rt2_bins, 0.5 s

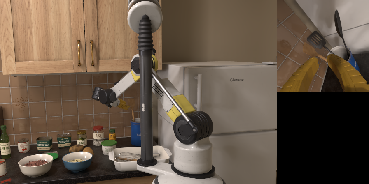R 438 635 274, 91 -8 -41, -27 -87 -41, 23. Camera -989 -427 625, 82 55 -15, 56 -83 -2

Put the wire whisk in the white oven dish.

0 141 148 131 60 108 130 204
